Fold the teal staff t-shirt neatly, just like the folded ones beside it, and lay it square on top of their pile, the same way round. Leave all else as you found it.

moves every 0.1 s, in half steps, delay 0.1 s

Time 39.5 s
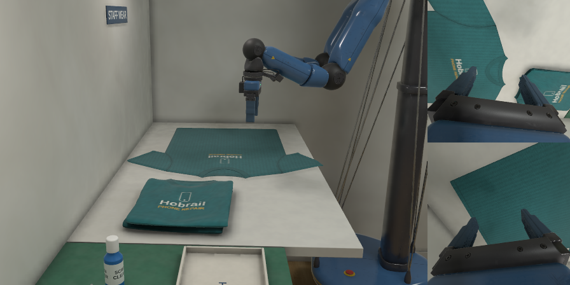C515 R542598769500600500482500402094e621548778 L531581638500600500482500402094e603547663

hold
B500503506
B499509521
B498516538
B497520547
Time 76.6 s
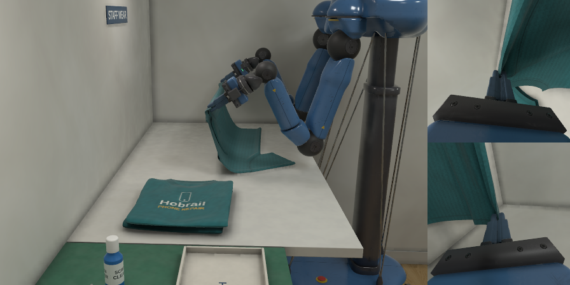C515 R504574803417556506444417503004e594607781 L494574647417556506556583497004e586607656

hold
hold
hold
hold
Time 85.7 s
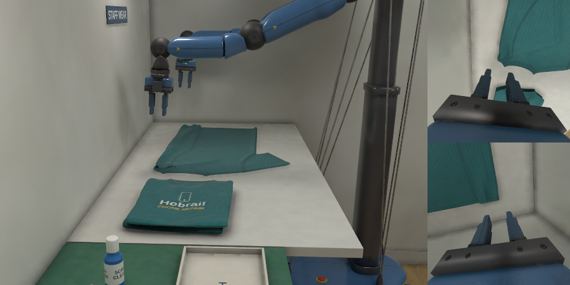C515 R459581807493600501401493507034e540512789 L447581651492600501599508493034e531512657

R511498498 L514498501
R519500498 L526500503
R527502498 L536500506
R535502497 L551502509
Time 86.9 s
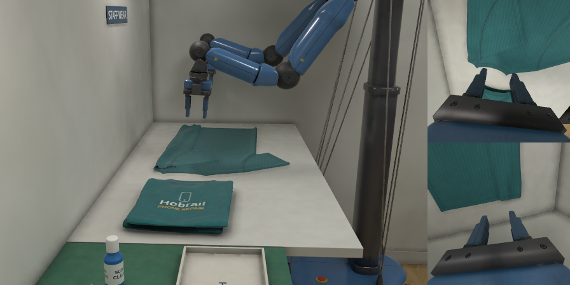C515 R485585804494600500400494507045e565542784 L484585657494600500600506493051e565548660

R565520491 L593522516501500496500
R563522493 L589524515
R561524493498500498500 L585524514
R559526494 L581524513498500498500
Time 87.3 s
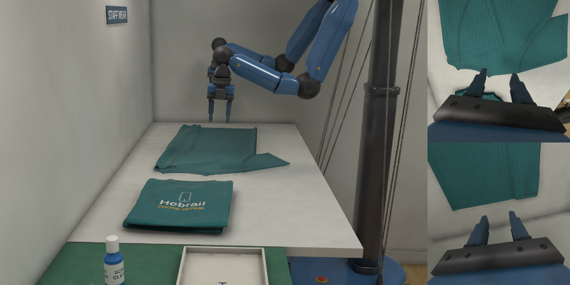C515 R500589802495600501400495507045e578550782 L505589661495600500600505493051e583557662

R556526496500500498500 L579526513499500496500
R554528495500500498500 L575528514
R550528494 L571530513
R548528494498500498500 L567530510500500498500
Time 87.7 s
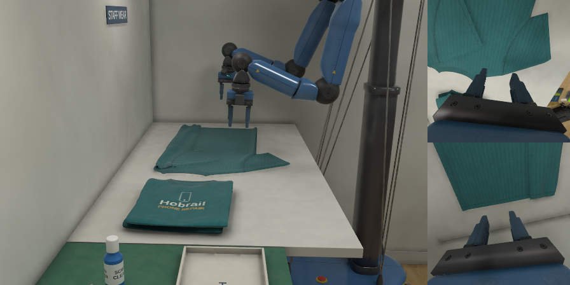C515 R512595801496600500400496507045e589555779 L522595664497600500600503493051e600560663

R546530494499500496500 L563530509
R544532495 L559530511500500498500
R542532495 L557532510
R540532496500500498500 L553532509500500498500
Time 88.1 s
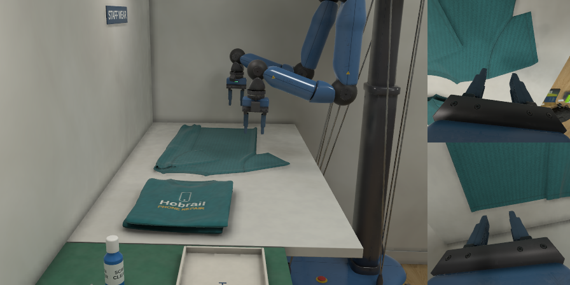C515 R523602800498600500400498507045e599558777 L536602666498600500600502493051e616561662

R540532496 L551532509499500496500
R536532495500500498500 L545532510
R533534497 L543534509
R531538496 L543540507
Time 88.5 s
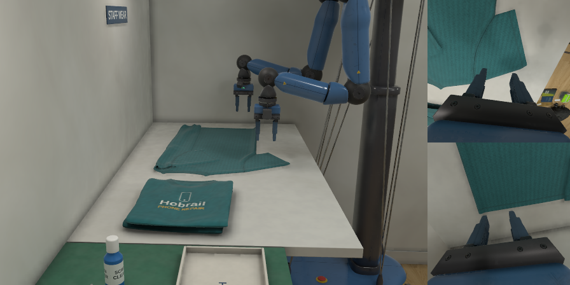C515 R531609799499600500400499507045e607560774 L548609668500600499600500493051e627560661

R531544496 L541544507
R528548496 L535548508
R523548497 L529548506
R515544499 L518544504
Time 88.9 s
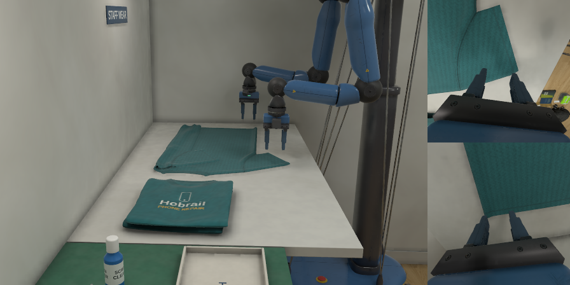C515 R538619798500600500400500507045e614561772 L556619670500600499600500493051e636558659

R506538499 L508538502
R500530500 L502530500
R500524500 L500524500
R500520500 L500520500
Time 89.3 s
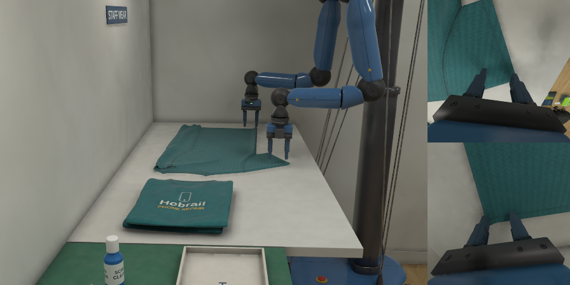C515 R540628798500600500400500507045e615561772 L559628670500600499600500493051e637557659

R500516500 L500516500
R500510500 L500510500
R500508500 L500506500
R500506500 L500506500
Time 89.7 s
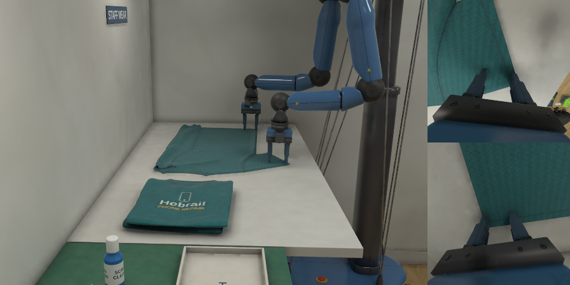C515 R540631798500600500400500507045e615561772 L559631670500600500600500493051e637557659

hold
hold
hold
R500504500500500500497 L500504500500500500496
hold
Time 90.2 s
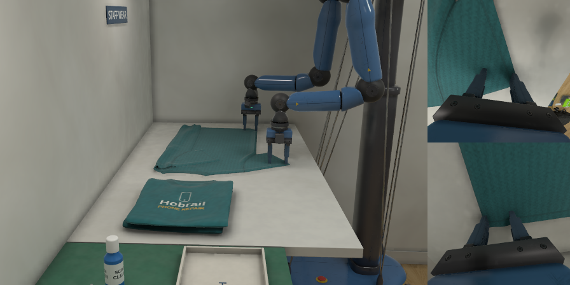C515 R540632798499600500400499507045e615561772 L559632670500600500600500493051e636558659

R500502500500500500497
R500504500498500498497
hold
R500502500500500500497
L500502500
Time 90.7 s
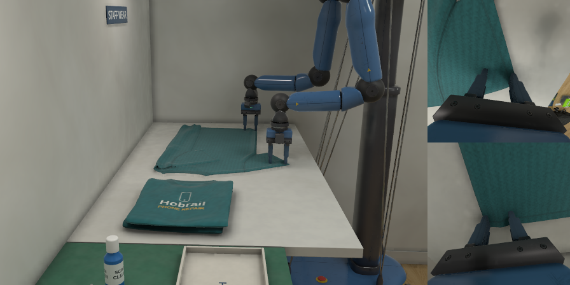C515 R540632798500600500400500507039e614561772 L559632670500600500600500493048e636558659

hold
R500504500500500500497 L500504500500500500496
hold
L500502500
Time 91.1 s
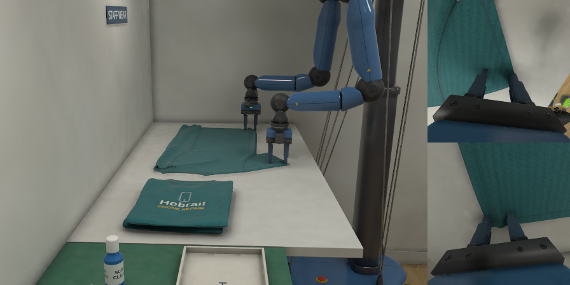C515 R540632798499600500400499507036e615561772 L559632670500600500600500493047e636558659

hold
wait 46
R502502500500500498497 L500502500500500500495
R502502500500500498508
hold
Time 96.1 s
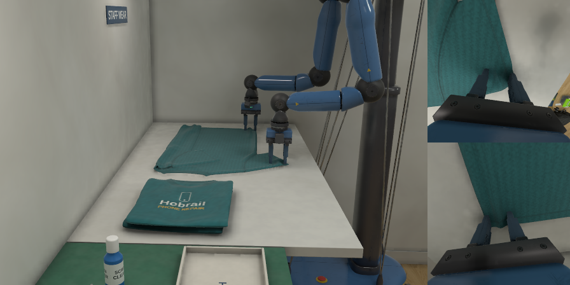C515 R540632798500600500400500507036e615561772 L559632670500600500600500493044e636558659

hold
hold
hold
R500502498498500500496 L500502500500500500496
hold
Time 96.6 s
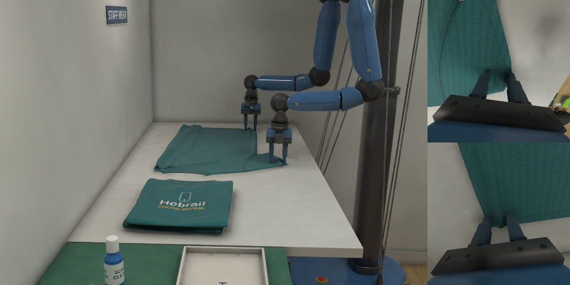C515 R540632798500600500400500507034e614561772 L559632670500600500600500493039e636558659

hold
R502502500
hold
hold
hold
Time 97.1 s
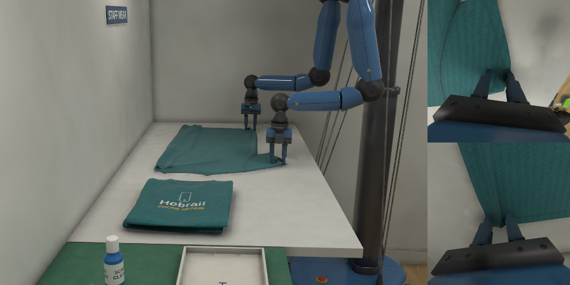C515 R540632798500600500400500507031e614561772 L559632670500600500600500493035e636558659

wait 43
R500502500500500500497 L502502500500500500495
hold
hold
hold
R502502500500500500497
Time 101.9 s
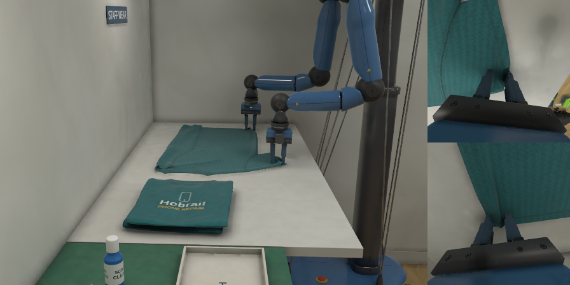C515 R540632798500600500400500507028e614561772 L559632670500600500600500493030e637558659

hold
hold
R500504500500500498497 L500502500500500500496
hold
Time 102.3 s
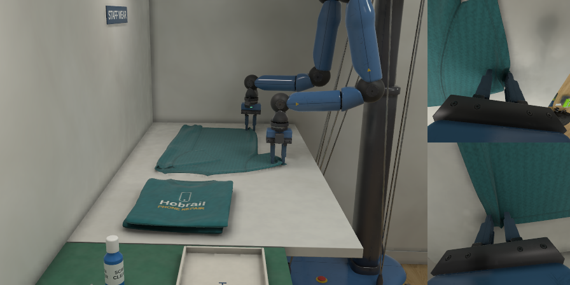C515 R540632798499600500400499507022e615561772 L559632670500600500600500493030e637558659

hold
hold
hold
R502502500
R502502500500500500497 L500502500500500500495
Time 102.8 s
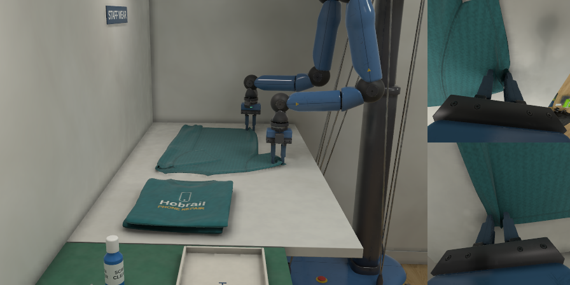C515 R540632798500600500400500507022e614561772 L559632670500600500600500493026e636558659

R500502500500500500496
R500502500500500500508
hold
hold
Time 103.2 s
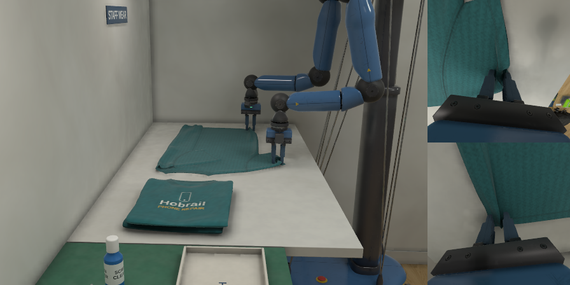C515 R540632798500600500400500507019e614561772 L559632670499600500600501493021e636558659

hold
R502502500500500500497 L502502500500500500496
hold
R500502498500500500496
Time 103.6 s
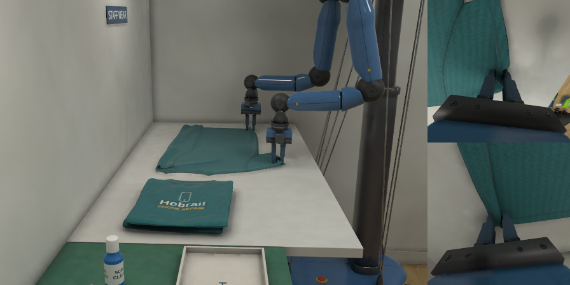C515 R540632798500600500400500507020e615561772 L559632671499600500600501493021e637558659

hold
hold
R502502500
R502502500500500500497 L500502500500500498495
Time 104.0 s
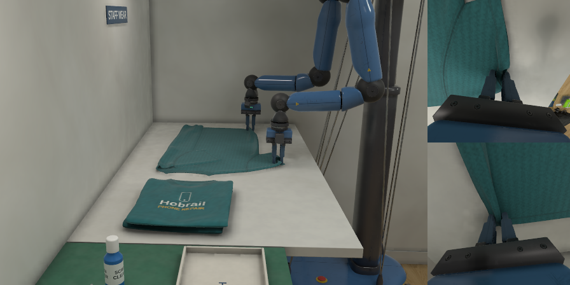C515 R540632798499600500400499507016e615561772 L559632671499600500600501493018e637557659

hold
R500502500498500498497
hold
R500502500500500500500
